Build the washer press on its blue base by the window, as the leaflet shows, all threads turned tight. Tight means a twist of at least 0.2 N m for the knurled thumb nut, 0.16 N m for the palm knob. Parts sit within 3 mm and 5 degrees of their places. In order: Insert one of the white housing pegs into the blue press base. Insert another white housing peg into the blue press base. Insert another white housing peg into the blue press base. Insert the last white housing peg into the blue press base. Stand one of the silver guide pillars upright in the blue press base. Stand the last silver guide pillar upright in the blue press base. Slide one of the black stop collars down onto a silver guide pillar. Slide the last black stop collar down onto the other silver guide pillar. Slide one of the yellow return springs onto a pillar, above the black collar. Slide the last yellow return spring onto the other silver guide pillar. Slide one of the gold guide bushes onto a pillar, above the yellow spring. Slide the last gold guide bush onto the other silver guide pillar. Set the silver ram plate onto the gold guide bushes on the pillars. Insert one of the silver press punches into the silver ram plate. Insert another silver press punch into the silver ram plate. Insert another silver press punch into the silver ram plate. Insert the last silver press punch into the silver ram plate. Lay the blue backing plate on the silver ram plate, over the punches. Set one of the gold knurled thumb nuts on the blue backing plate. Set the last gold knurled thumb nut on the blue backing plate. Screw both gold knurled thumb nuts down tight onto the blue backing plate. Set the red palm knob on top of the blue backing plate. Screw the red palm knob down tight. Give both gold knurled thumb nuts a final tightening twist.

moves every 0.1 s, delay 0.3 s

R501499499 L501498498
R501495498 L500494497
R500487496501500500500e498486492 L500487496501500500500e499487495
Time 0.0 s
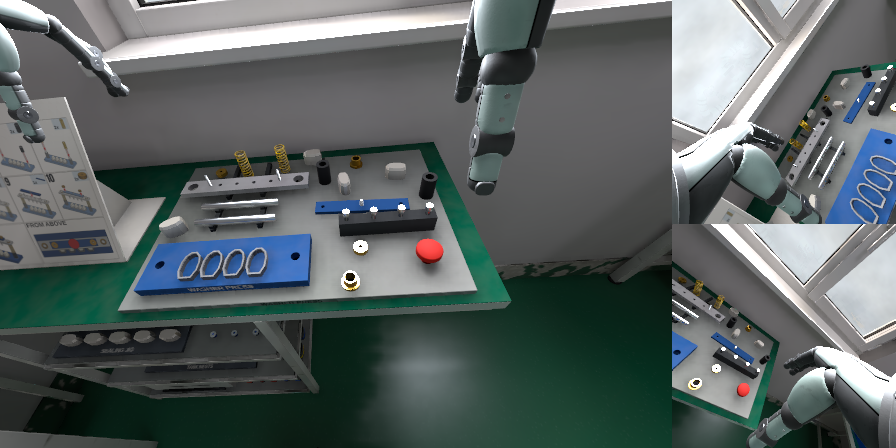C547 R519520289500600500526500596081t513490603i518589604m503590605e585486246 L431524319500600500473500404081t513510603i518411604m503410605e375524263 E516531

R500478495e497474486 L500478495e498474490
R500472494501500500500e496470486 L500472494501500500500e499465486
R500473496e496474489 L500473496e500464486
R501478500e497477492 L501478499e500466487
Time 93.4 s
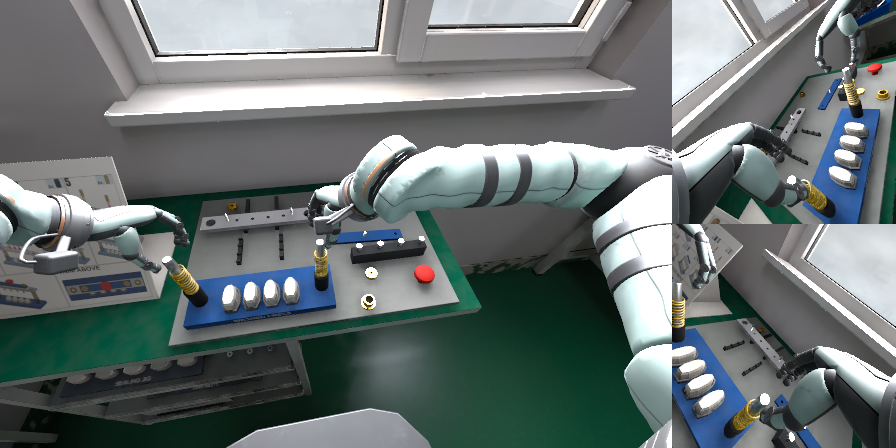C548 R496585324482598492459500591041t513513605i521566605m506566605e589548311 L437584310518598494467500406041t513487605i521434606m505434605e368540239 E491541

R517520556503501496500 L564492500501492503500
R516522554503500496500 L564496499501492503500
R515525553503500496500 L563502499501491503500
R514528552503501496500 L563508499501491502500
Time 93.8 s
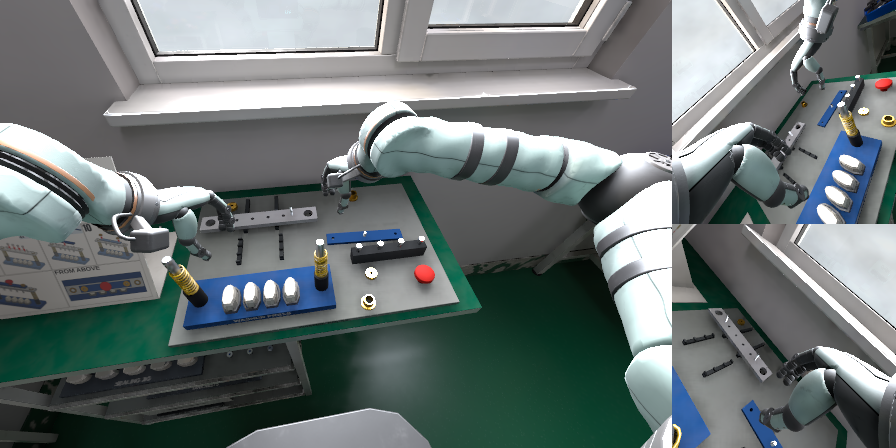C548 R502589347488599494460501592042t513512605i521567605m506566605e590551310 L460577311514599497477500403042t513488605i520434606m506434605e379540264 E491541

R514530551503501496500 L560516499500492502500
R513532549503501496500 L557524500500492502500
R511533543503501496500 L551533499500491502500
R508532534503501497500 L544540499500491502500
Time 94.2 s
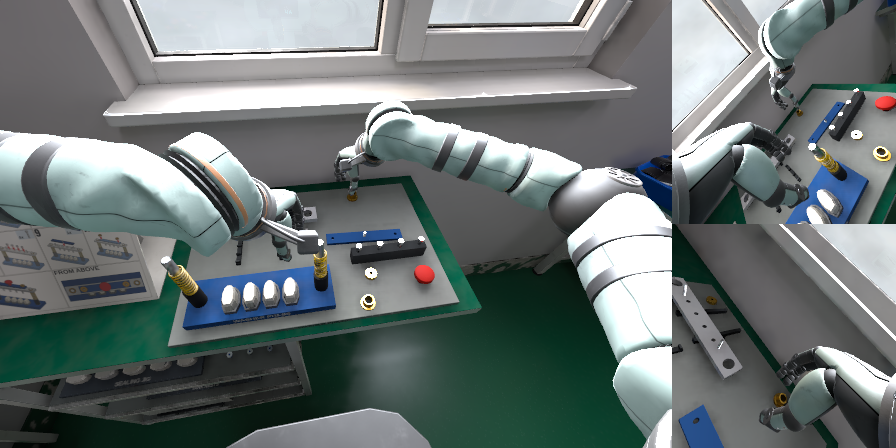C548 R509600372494600496461501592042t513512605i521567605m506567605e584558312 L488578311509600499490500400042t513488605i520434606m506434605e407533289 E491541

R505526522 L536547499500492502500e551530507
R502518511502500499500 L527552498500492502500e541537503
R500509503 L517550498500494501500
R499502499 L509545499500496500500
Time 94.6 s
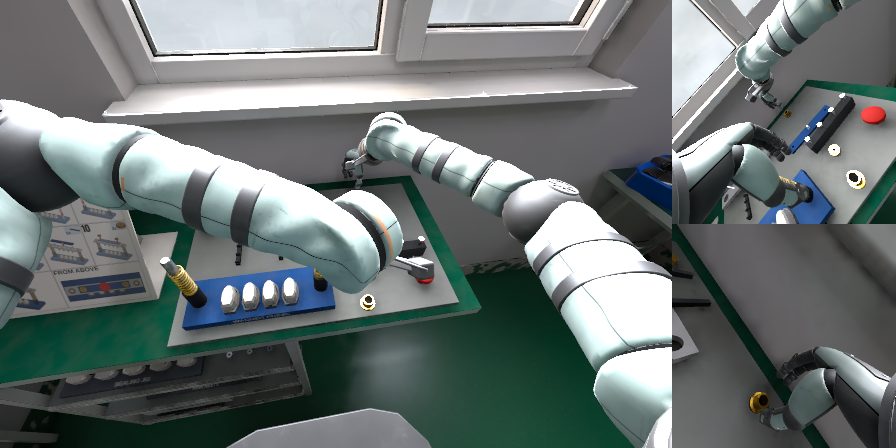C548 R514615391499600498462501592042t513512605i521567605m506567605e571565313 L511593312503600500503500400042t513488605i520434606m506434605e437534297 E491541

L503533499
R499499498 L500520499
L499509498
L499502499
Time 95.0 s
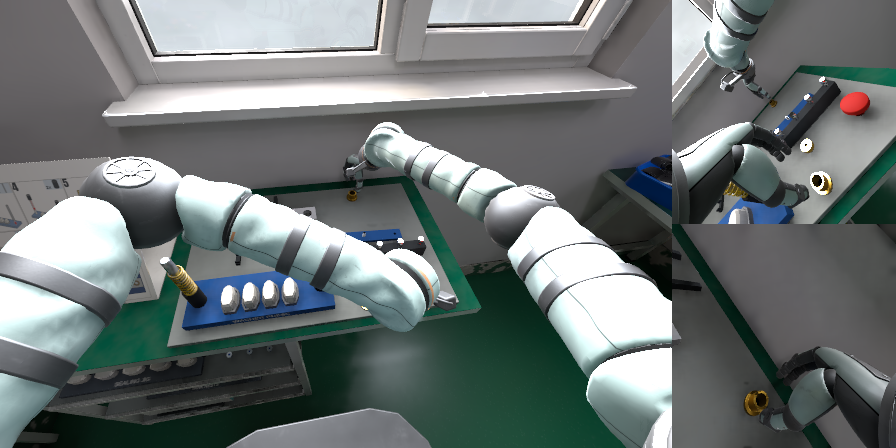C548 R514620394499600500462500592042t513512605i521567605m506567605e567567314 L520615312500600501512501401042t513488605i520434606m506434605e452548297 E491541

hold
hold
L499499499500499500500
hold
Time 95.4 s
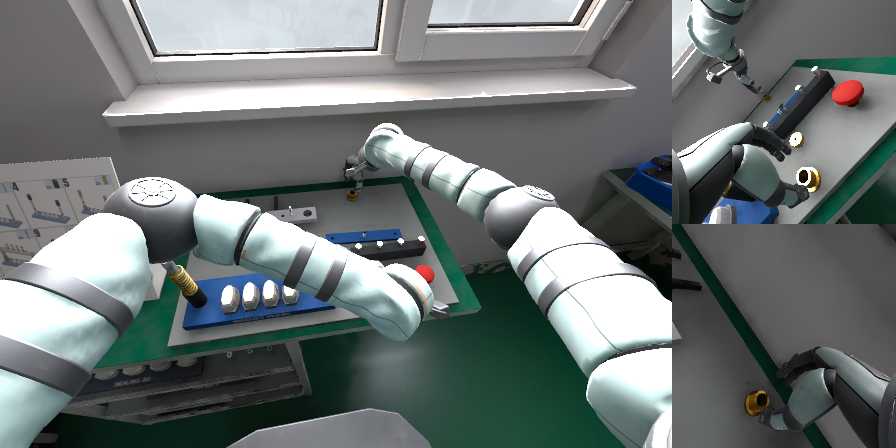C548 R515621394499600500462500592042t513512605i521567605m506567605e567568314 L520621312500600501513500401042t513488605i520434606m506434605e453553297 E491541

hold
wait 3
R498497498 L498498498
hold
L498498499
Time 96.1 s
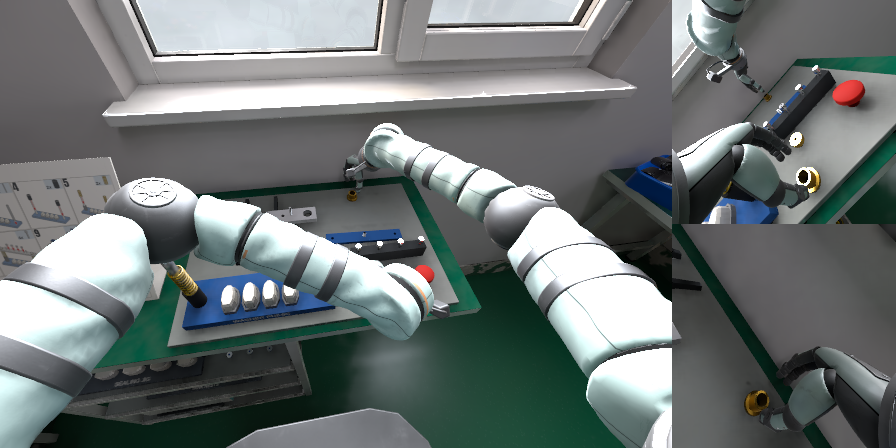C548 R515621394499600500462500592042t513512605i521567605m506567605e567568314 L520621312500600500514500401042t513488605i520434606m506434605e453553297 E491541

hold
hold
R500501498t500503500i499497500m500497500 L499501499t500497500i500504500m500503500
R500504497t500506500i499495500m500495500 L499505498t500494500i500506500m500505500
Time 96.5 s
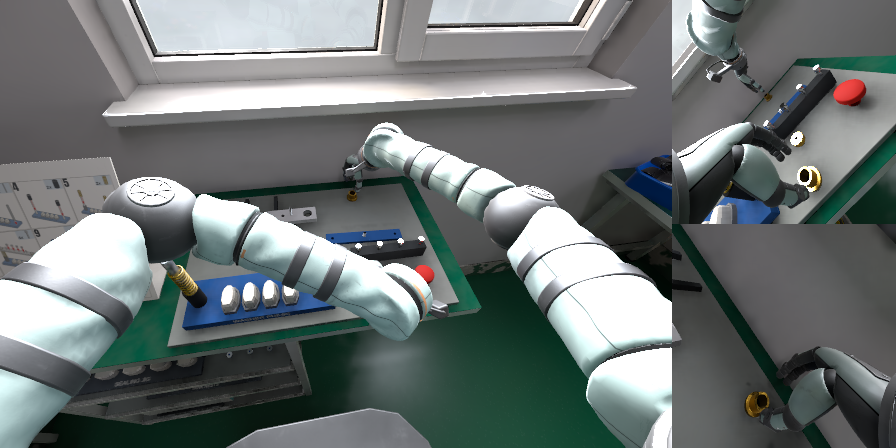C548 R514620394499600500462500592042t513512605i521567605m506567605e567567314 L519621312500600500514500401042t513488605i520434606m506434605e452553297 E491541

R499510496500500499500i500495500m500495500 L499510498499500500500i500506500m500505500
R499514497t500505500i500495500m500495500 L499514499t500495500i500506500m500505500
R500515498t500504500i500495500m500495500 L499515499t500495500i500506500m500505500
R499512498t500504500i500495500m500495500 L499513499t500495500i500507500m500505500
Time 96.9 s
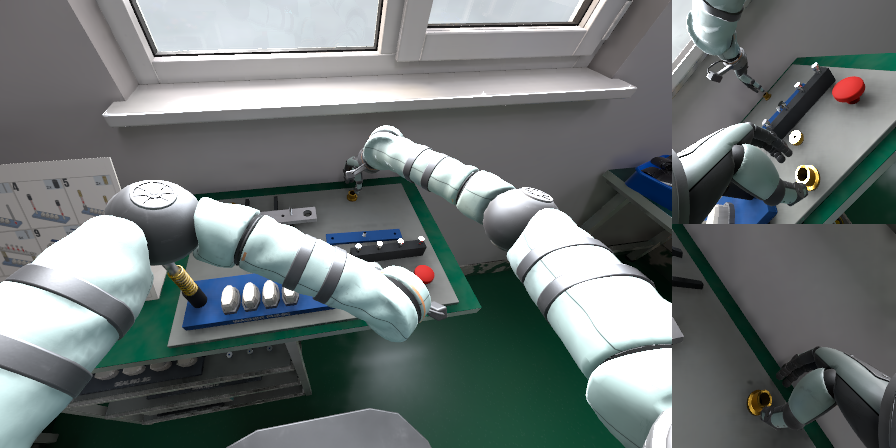C548 R514622394500600500462500592035t513516605i520563605m506563605e567568313 L519623312500600500514500401034t513484605i520439606m506437605e452554297 E491541

R499506498t500504500i500495500m500495500 L499507499t500495500i500507500m500505500
R500501498t500505500i500494500m500495500 Lt500495500i500507500m500505500
Rt500505500i500494500m500494500 L499499498t500500499i500501499m500505500
Rt500500499i500498500m500494500 Lm500505500
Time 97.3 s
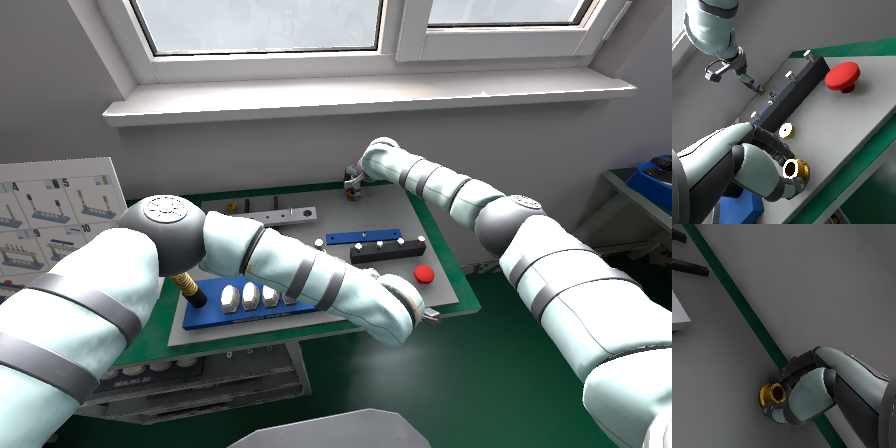C548 R514629394500600500462500592024t513521605i520557605m506557605e565571313 L519629312500600499514499401022t513479605i520446606m506443605e453558296 E491541

R499498498t500505499i500498499m500498499 Lt500497499i500504499m500501500
Rt501511497i499496498m500497498 Lt501490499i499507499m500501499
Rt501514496i499495498m499497497 Lt501486497i499508498m500503498
Rt501510497i499496499
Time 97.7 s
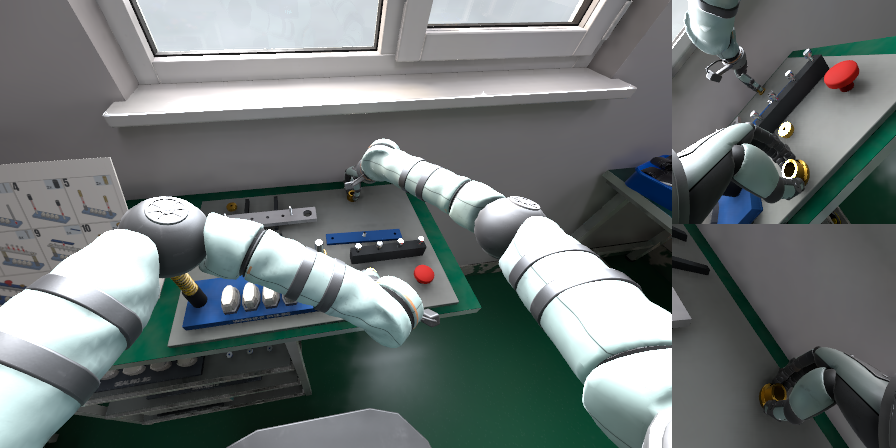C548 R514629394500600500462500592019t513521605i520553606m506552606e565572313 L519629312500600499514499401020t513480604i520447605m506448606e453559297 E491541

Rt500510498i499495499m500495498 L500498499
Ri499494499 L499494499500501500500m499504498
L499483499500503500500
Rt501511497 L498470499500506500500
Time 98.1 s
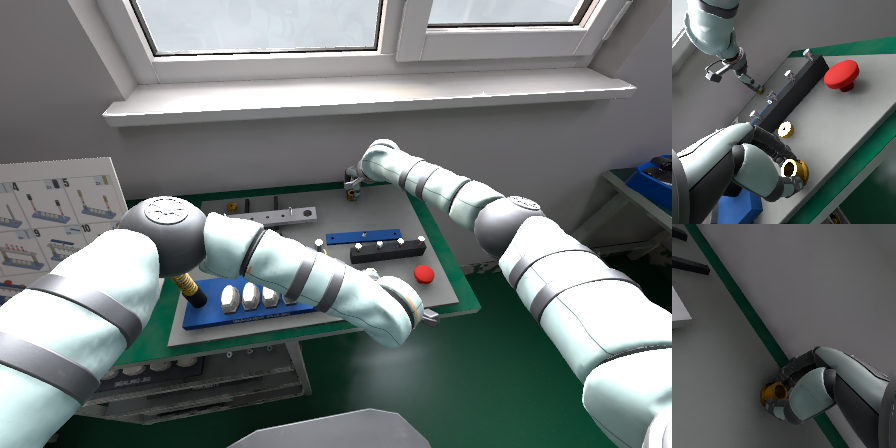C548 R514629394500600500462500592017t513524604i520554605m505553605e565572313 L519629312500600499514499401017t512478604i521449606m506447605e453559296 E491541

R499497498 L495456499500510500500
R499494497t501512497i499494498 L491446499500513500500t503488497i498509497m500505498
R499485494m499494498 L485442498500515500500t503486496
R497475489 L478441498500516500500t503485496i498510497m500506498
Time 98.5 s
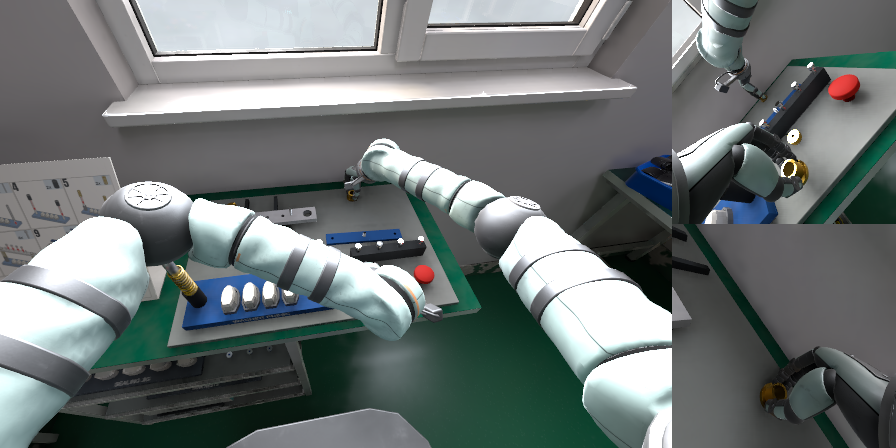C548 R514629394500600500462500592017t513524605i520553606m506553605e565572313 L519620312500600499506499400017t512477604i521449606m505448605e451554297 E491541

R493466477500499500500 L470444498500516500500
R490460465t501513496i499493498 L463449498500516500500e444483489
R488460456t501514496 L455456498500516501500e438491483
R486462451 L448463498500516501500e434495475
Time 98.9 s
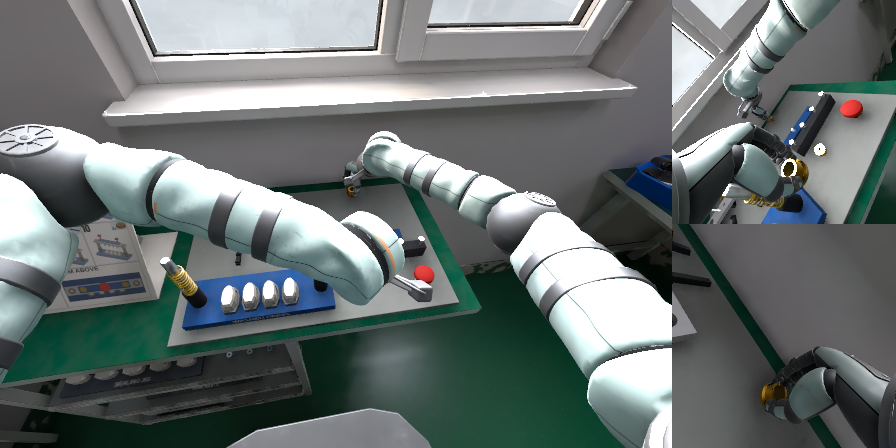C548 R513622390500600500462500592016t513524605i520553605m505553605e569570313 L511595311500600500483500401016t512477604i521449606m505448605e437539298 E491541

R485464448499499500500 L443471498500516500500e432503467
R485465446e511479500 L440478497500516500500e434510460
R485467446 L438486498499516501500
R485468446499499500500 L437492498499516501500
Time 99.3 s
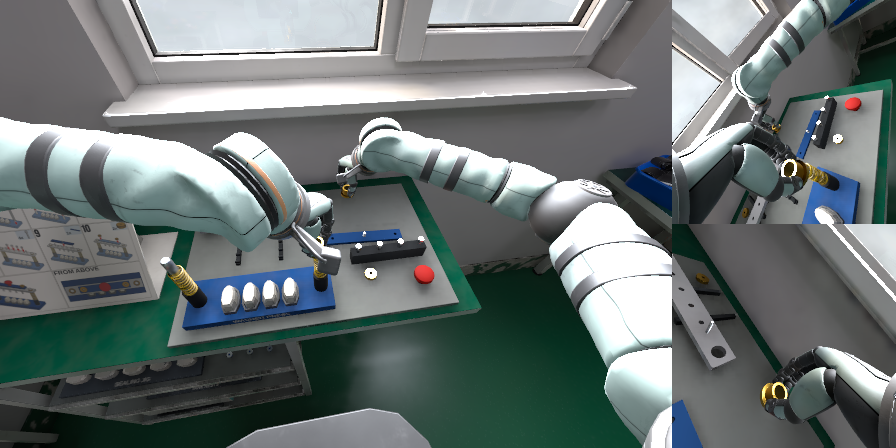C548 R508605371500600501461499592016t513524604i520553606m505553605e581563312 L491578311500600500460500409016t512477604i521449606m505448605e410533290 E491541

R485469444 L436499498500516501500
R485471444 L437504498500516501500
R485475446499499499500 L440510498499515500500
R486479450 L445514499500512500500
